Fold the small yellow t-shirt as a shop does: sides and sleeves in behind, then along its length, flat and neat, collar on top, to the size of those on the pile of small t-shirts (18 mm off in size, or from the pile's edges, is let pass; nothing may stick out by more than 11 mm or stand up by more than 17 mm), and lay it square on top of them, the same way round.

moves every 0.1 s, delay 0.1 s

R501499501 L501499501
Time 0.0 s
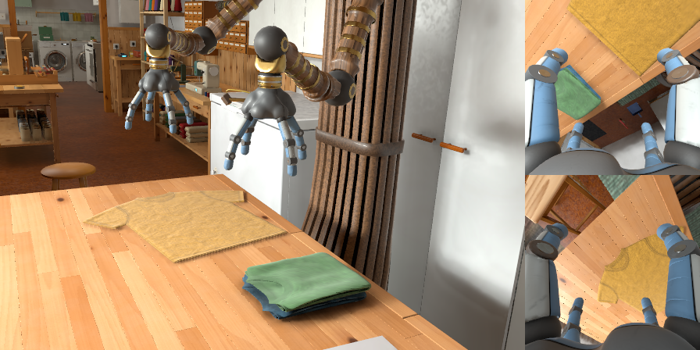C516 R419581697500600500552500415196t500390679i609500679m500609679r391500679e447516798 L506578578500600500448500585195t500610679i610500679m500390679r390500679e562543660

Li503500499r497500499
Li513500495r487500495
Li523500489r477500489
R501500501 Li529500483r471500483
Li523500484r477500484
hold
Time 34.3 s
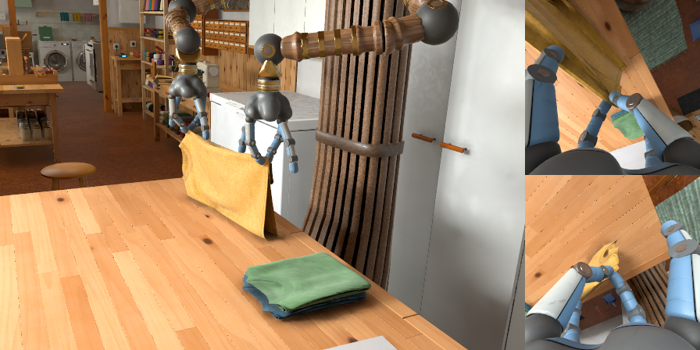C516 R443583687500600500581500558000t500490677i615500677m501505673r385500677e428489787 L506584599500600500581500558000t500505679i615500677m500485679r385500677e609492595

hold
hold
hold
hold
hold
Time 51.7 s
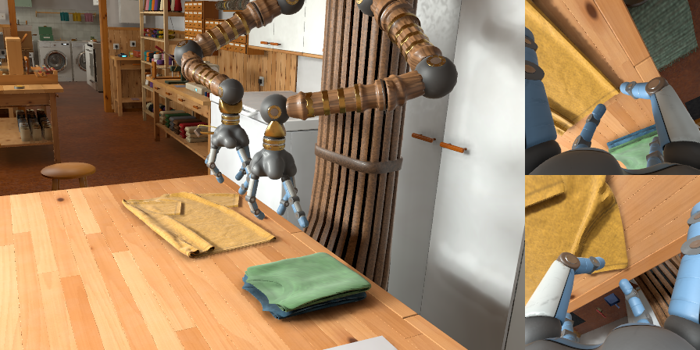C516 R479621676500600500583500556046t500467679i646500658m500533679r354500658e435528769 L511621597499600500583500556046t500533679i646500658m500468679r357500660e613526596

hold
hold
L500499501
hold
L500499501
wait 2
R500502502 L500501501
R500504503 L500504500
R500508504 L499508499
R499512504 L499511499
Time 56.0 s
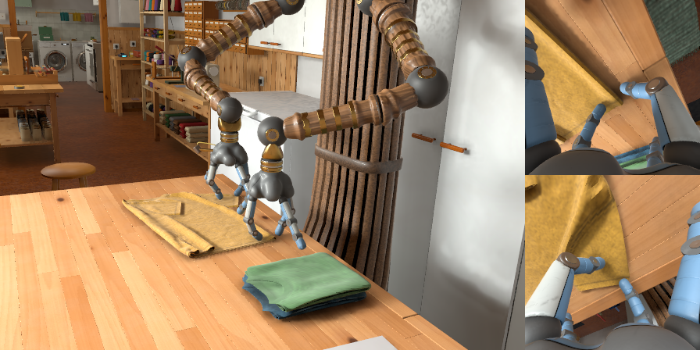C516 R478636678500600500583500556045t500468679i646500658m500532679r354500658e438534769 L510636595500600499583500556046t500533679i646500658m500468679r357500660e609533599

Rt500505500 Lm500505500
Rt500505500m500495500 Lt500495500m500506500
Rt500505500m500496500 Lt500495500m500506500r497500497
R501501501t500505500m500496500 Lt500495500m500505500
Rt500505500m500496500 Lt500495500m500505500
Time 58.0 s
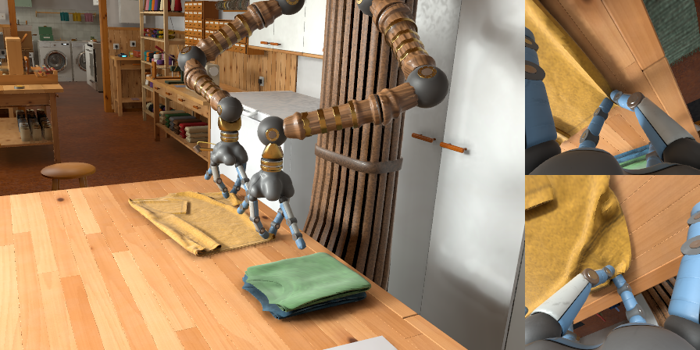C516 R478635678500600500583500556001t500492681i645500658m500512680r354500658e438534769 L510635595500600499583500556000t500509680i643500660m500490679r360500663e609533599

Rt500530481i492500506m500463472 Li492500506r506500505
R500502501i492500506r508500506 L501500502i492500506r505500503
Ri492500506r508500506 Li492500506r504500502
R501502502i492500505r508500506 Li492500505r503500502
Ri492500505r508500505 Li492500505r508500505
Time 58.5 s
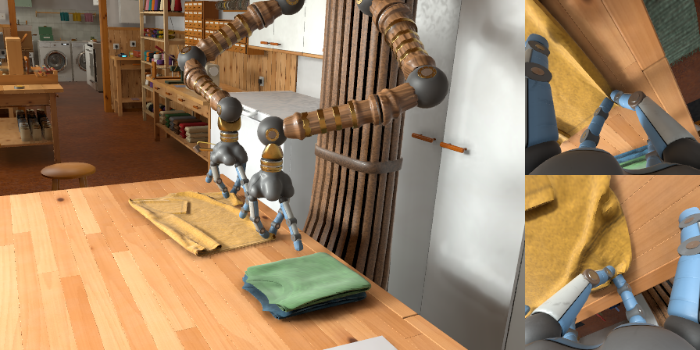C516 R478635678500600500583500556000t500494681i633500667m500513680r366500667e438534769 L510635596500600499583500556000t500509680i631500669m500490679r369500670e609533599

Ri492500505r508500505 Li492500505r508500505
R501501502i492500505r508500505 L500501501i492500505r505500503
R501502502i492500505r508500505 Lr503500501
Ri491500504r507500504 Lr502500501
Ri492500504 L500500501i499500500r503500501
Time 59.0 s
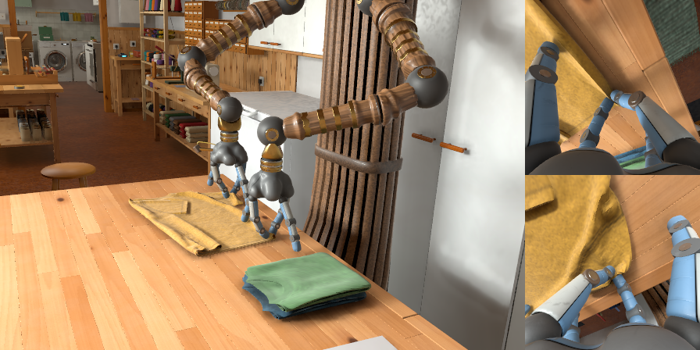C516 R478635678500600500583500556000t500493681i621500674m500513680r378500675e438534769 L510635595500600499583500556000t500509680i621500675m500490679r378500674e609533599

Lr504500502
Rr502500501 Li499500500
Rr502500501 Li497500501r504500501
L501501501r503500501
Li497500501r503500501
R501501502r501500500 L500500501i497500501
hold
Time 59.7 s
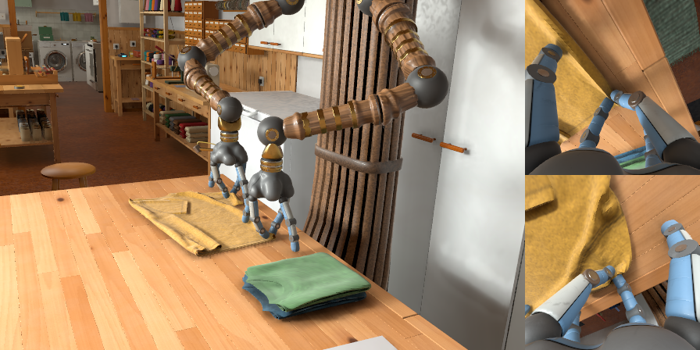C516 R478635678500600500583500556000t500493681i616500677m500513680r382500676e438534769 L510635595500600499583500556000t500509680i615500677m500490679r384500677e609533599

R500502502r501500500
Rr502500501
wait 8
R501501501
R501500501 L501500501501500500500
R500497502 L501499501
R500494501 L500498501
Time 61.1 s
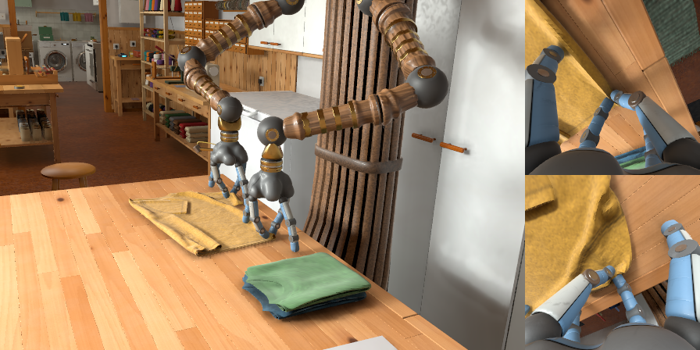C516 R478635678500600500583500556000t500493681i616500677m500513680r384500677e438534769 L510635595500600500583500556000t500509680i615500677m500490679r384500677e609533599

R499490501 L500497501
R499488501 L500495501
R498485500 L500494501
R496484498501500500500 L499494501
R494482497 L498494500
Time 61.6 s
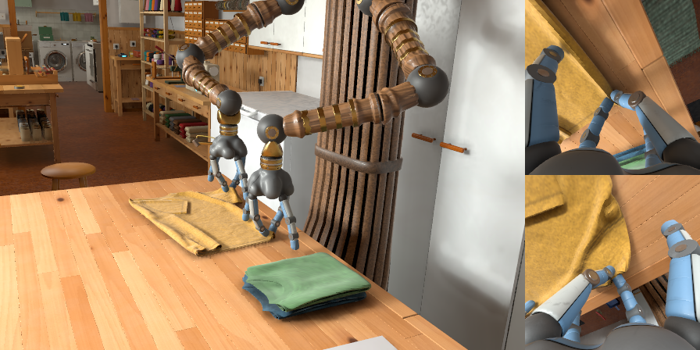C516 R477628677500600500583500556000t500493681i616500677m500513680r384500677e436531769 L510633595500600500583500556000t500509680i615500677m500490679r384500677e609532599

R493481496 L498494500
R490480494 L497493499
R487480492 L496493499
R485481491 L496494499
R483483490 L495494498
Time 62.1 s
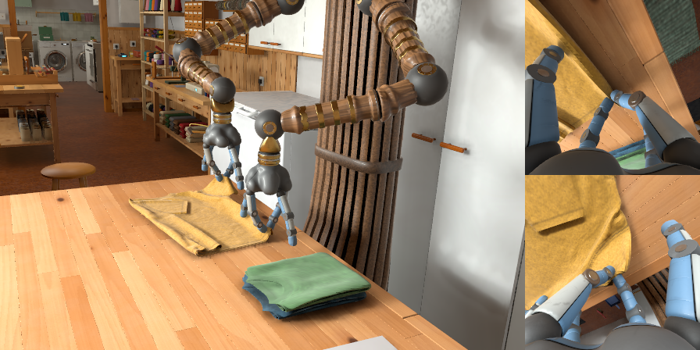C516 R470617672500600501583499556000t500493681i616500677m500512680r384500677e433525767 L507630594500600500583499556000t500509680i615500677m500490679r384500677e608531598

R482484489 L494494497
R481486488 L494495497
R480489487e497487491 L495496497
R478491487 L494496497
R478493486 L493496497
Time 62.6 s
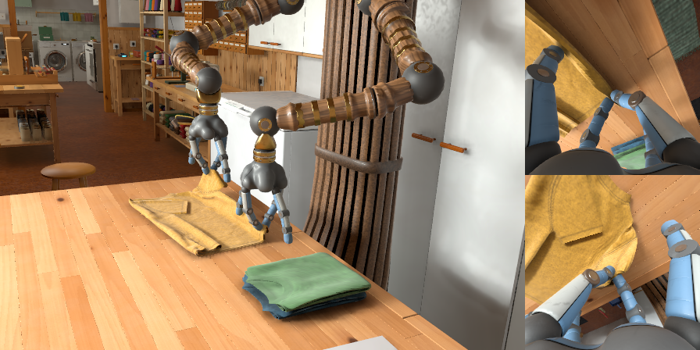C516 R459611665500600501583499556000t500493681i616500677m500512680r384500677e432519763 L504628592500600501583499556000t500509680i615500677m500490679r384500677e605529597

R478495486 L493497497
R477497486 L494498496
R477499486499500501500 L494499496
R478502487 L494499497
R479505487 L494500497
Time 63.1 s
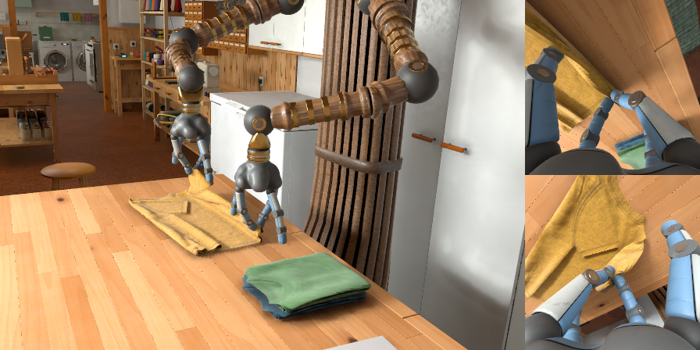C516 R447610657500600501583499556000t500493681i616500677m500512680r384500677e433517758 L500627589500600501583499556000t500509680i615500677m500490679r384500677e601529596

R479507487 L494501497e489498498
R481508488 L494501498
R482510489 L495502498
R483512490e508501484 L495502497
R484514491e509502484 L496502498
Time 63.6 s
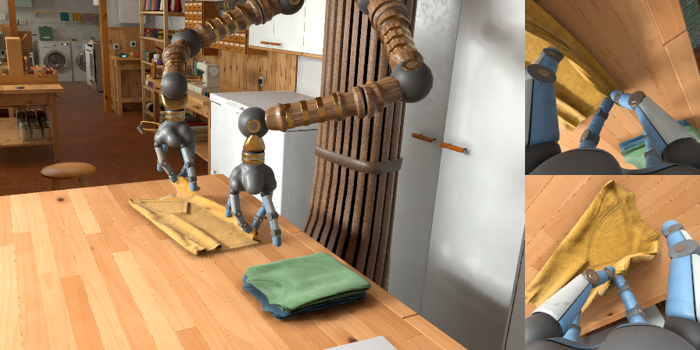C516 R436616650500600501583499556000t500493681i616500677m500512680r384500677e436517750 L497629587500600501583499556000t500509680i615500677m500490679r384500677e597529595

R486515492e510504484 L497503499
R489516494 L497504499
R492516496 L497503499
R494515498 L498503500
R496514498 L499503501
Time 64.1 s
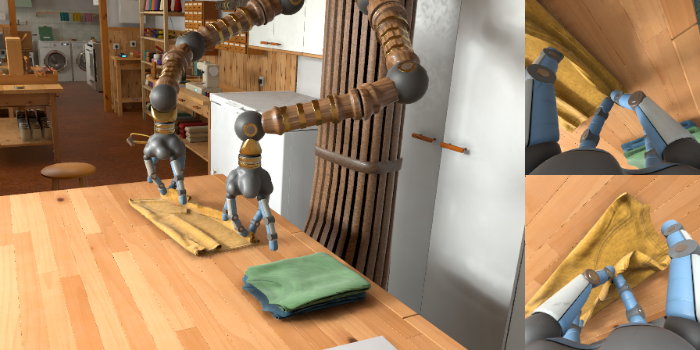C516 R430625646500600501583499556000t500493681i616500677m500512680r384500677e441520744 L495631586500600501583499556000t500509680i615500677m500490679r384500677e595530596

R497511499 L500502501
R499509501 L500501501
R500508501 L500501501
R500506501 L500501501
R500504501
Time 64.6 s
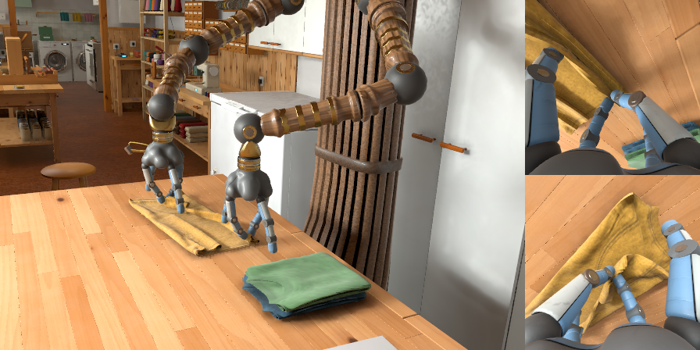C516 R429630645500600501583500556000t500493681i616500677m500512680r384500677e444523742 L495632585500600501583499556000t500509680i615500677m500490679r384500677e594530596

R500502502 L501500501
hold
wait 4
Rt500528481 Li501500500
Rt500516488i508500496m500475481r492500496 Lt500485488i508500496m500523483r492500496
Rt500492498i519500489m500500494r480500488 Lt500506497i520500489m500497495r483500491
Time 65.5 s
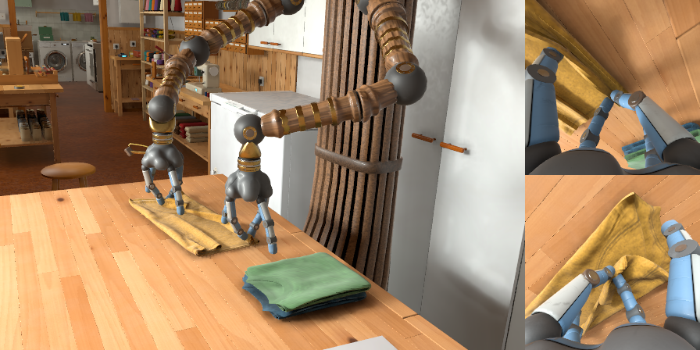C516 R429631645500600500583500556000t500493681i617500677m500512680r383500677e444523742 L495632585500600500583500556000t500509680i617500676m500491679r383500676e594531596

Rt500478499i523500486m500520499r479500487 Lt500519500i520500488m500478501r477500487
Rt500476500i519500487m500522500r484500489 Lt500520500i516500489m500474501r478500485
Rt500480500i513500490m500521503r487500490 Lt500519501i515500489r486500489
Ri509500493m500509501r490500492 Lt500509500i510500492m500491501r492500493
Rt500497500i505500496m500502501 Lt500503500i506500495
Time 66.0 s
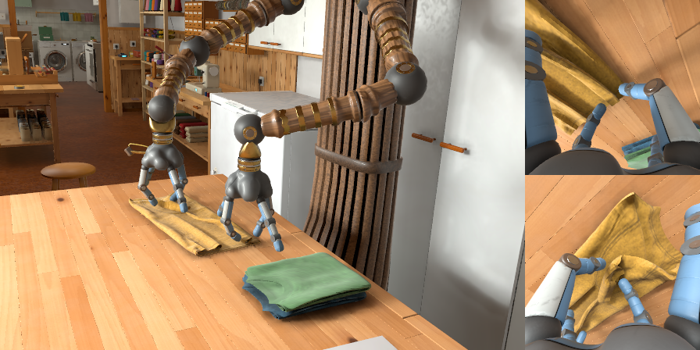C516 R429631645500600500583500556048t500467679i645500658m500533679r356500659e444523742 L495632585500600500583500556047t500533679i644500659m500467679r355500659e594531596

Li501500499
Rt500501500 L500498502
Li505500496
R501498502
Li502500498
